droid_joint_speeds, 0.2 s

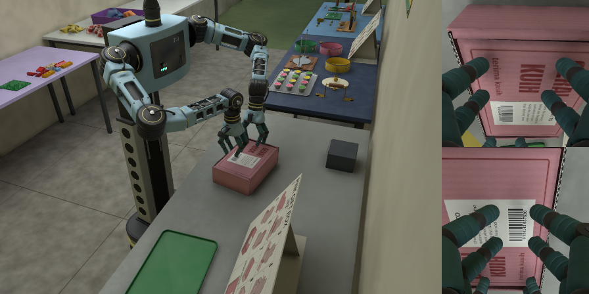R joints 61 24 -79 97 61 -91 -112, 440 -41 126, 3 0 -100, -100 -3 -3, 27, tips 19 -22 131, 19 21 131, -19 21 131, -19 -21 131. L joints 69 40 -92 101 75 -65 -116, 450 87 106, 4 -24 -97, 100 4 3, 61, tips 19 45 131, 19 -32 131, -19 -35 131, -19 35 131. Torso joints 767. Base. Camera 1049 -996 919, -47 68 -57, 83 56 -3

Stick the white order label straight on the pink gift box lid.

[0.00, 0.78, 0.15, 0.84, 0.03, -0.04, 0.02, 0.47, 0.000, -0.028, 0.001, 0.000, 0.024, 0.000, 0.000, 0.024, 0.000, 0.000, -0.022, 0.001, 0.26, 0.26, -0.01, 0.68, -0.23, -0.45, 0.45, 0.43, 0.000, -0.045, 0.002, 0.000, -0.007, 0.000, 0.000, 0.000, 0.000, 0.000, 0.000, 0.000, 0.001, 0.002, 0.000, 0.00]
